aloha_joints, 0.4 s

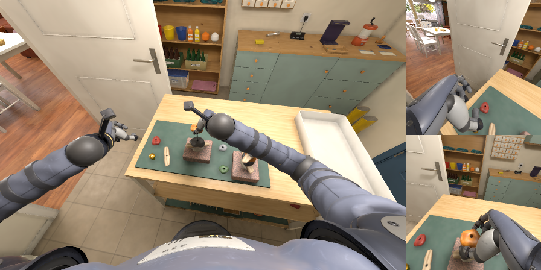R joints 40 24 -56 121 12 -93 98, 511 -20 224, 21 46 -87, 91 -41 0, 27, tips 15 16 124, 14 72 125, 6 45 63, -11 42 56, -22 42 51. L joints 24 64 -41 135 17 -73 121, 500 241 235, 45 -45 -77, -71 -71 0, 24, tips 16 -20 106, 17 -74 108, 6 -43 74, -10 -40 66, -21 -39 60. Torso joints 831. Base. Head -5 53. Camera 124 -7 684, 60 -5 -80, -9 -100 0
[0.427, 1.111, -0.713, 2.354, 0.294, -1.283, 2.106, 0.25, 0.016, -0.020, 0.106, 0.017, -0.074, 0.108, 0.006, -0.043, 0.074, -0.010, -0.040, 0.066, -0.021, -0.039, 0.060, 0.704, 0.416, -0.971, 2.120, 0.208, -1.615, 1.702, 0.28, 0.015, 0.016, 0.124, 0.014, 0.072, 0.125, 0.006, 0.045, 0.063, -0.011, 0.042, 0.056, -0.022, 0.042, 0.051, 0.831, 0.000, 0.000, 0.000, -0.088, 0.929]

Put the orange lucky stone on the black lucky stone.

[0.426, 1.113, -0.712, 2.355, 0.294, -1.281, 2.107, 0.25, 0.016, -0.020, 0.107, 0.017, -0.074, 0.108, 0.006, -0.043, 0.074, -0.010, -0.040, 0.066, -0.021, -0.039, 0.060, 0.684, 0.441, -0.975, 2.101, 0.224, -1.535, 1.664, 0.12, 0.016, 0.033, 0.121, 0.017, 0.056, 0.122, 0.006, 0.045, 0.063, -0.011, 0.043, 0.056, -0.021, 0.041, 0.052, 0.831, 0.000, 0.000, 0.000, -0.087, 0.929]
